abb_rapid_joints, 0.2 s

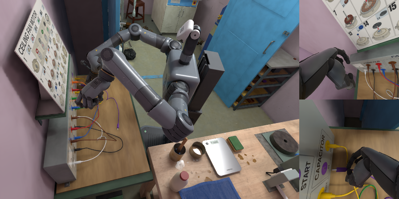R joints 95 38 -107 69 -80 54 -28, 662 -25 54, 36 59 -72, -1 -77 -63, 0, tips 16 35 108, 24 49 109, 6 45 64, -14 43 57. L joints 103 105 -70 111 -107 106 -111, 470 387 383, 3 15 -99, -61 -78 -13, 18, tips 18 -22 107, 26 -70 109, 6 -44 75, -13 -40 67. Torso joints 645. Base. Camera 282 818 951, -7 -67 -74, -99 -7 16
T_ROB_R: MoveAbsJ [95.3,38.2,-107.2,69.2,-80.2,53.7,-27.5], vmax, fine, tool0;
T_ROB_R: g_MoveTo 0.0;
T_ROB_R: Set_thumb [16.3,35.2,107.7];
T_ROB_R: Set_index [24.1,49.4,109.1];
T_ROB_R: Set_middle [5.6,44.6,64.4];
T_ROB_R: Set_ring [-13.5,42.6,57.4];
T_ROB_L: MoveAbsJ [102.7,104.9,-69.7,110.9,-107.1,105.5,-110.8], vmax, fine, tool0;
T_ROB_L: g_MoveTo 18.2;
T_ROB_L: Set_thumb [17.5,-22.4,107.4];
T_ROB_L: Set_index [26.1,-70.3,109.0];
T_ROB_L: Set_middle [5.6,-43.9,74.7];
T_ROB_L: Set_ring [-13.1,-40.2,66.6];
Set_torso [645.0];
Set_base [0.0,0.0,0.0];

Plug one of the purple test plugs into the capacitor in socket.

T_ROB_R: MoveAbsJ [93.5,34.1,-106.2,61.4,-77.6,56.5,-31.1], vmax, fine, tool0;
T_ROB_R: Set_thumb [18.3,41.2,104.7];
T_ROB_R: Set_index [24.1,43.3,104.9];
T_ROB_R: Set_middle [5.6,45.3,63.6];
T_ROB_R: Set_ring [-13.4,42.6,57.2];
T_ROB_L: MoveAbsJ [102.7,105.0,-69.6,111.0,-107.0,105.6,-110.8], vmax, fine, tool0;
T_ROB_L: g_MoveTo 18.5;
T_ROB_L: Set_thumb [17.5,-22.3,107.4];
T_ROB_L: Set_index [26.4,-71.3,108.6];
T_ROB_L: Set_middle [5.6,-43.8,73.9];
T_ROB_L: Set_ring [-13.3,-40.2,66.7];
